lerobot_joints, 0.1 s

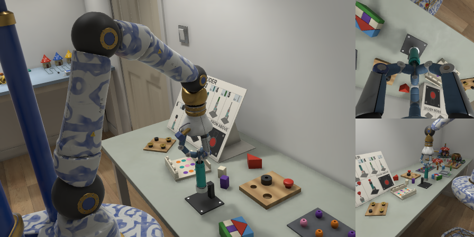R joints -34 13 7 114 -1 52 -70, 355 259 970, -1 2 -100, -38 93 2, 5, tips 0 -10 131, 9 5 132, -9 6 132. Torso joints 509. Base. Camera 271 -634 1494, 3 92 -40, 99 -8 -9
{"j1.pos": -34.3, "j2.pos": 13.3, "j3.pos": 7.1, "j4.pos": 114.2, "j5.pos": -0.7, "j6.pos": 52.2, "j7.pos": -70.5, "grip.pos": 3, "thumb_x.pos": 0.0, "thumb_y.pos": -10.1, "thumb_z.pos": 131.4, "index_x.pos": 8.5, "index_y.pos": 5.3, "index_z.pos": 131.9, "middle_x.pos": -9.2, "middle_y.pos": 5.6, "middle_z.pos": 131.6, "t1.pos": 509.4, "forward.pos": 0.0, "left.pos": 0.0, "turn_left.pos": 0.0}

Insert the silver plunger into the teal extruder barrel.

{"j1.pos": -34.4, "j2.pos": 14.4, "j3.pos": 7.1, "j4.pos": 114.9, "j5.pos": -0.9, "j6.pos": 50.7, "j7.pos": -70.3, "grip.pos": 8, "thumb_x.pos": 0.0, "thumb_y.pos": 8.3, "thumb_z.pos": 115.7, "index_x.pos": -15.8, "index_y.pos": -9.4, "index_z.pos": 104.9, "middle_x.pos": 15.2, "middle_y.pos": -9.1, "middle_z.pos": 105.6, "t1.pos": 508.9, "forward.pos": -0.1, "left.pos": 0.1, "turn_left.pos": 0.0}
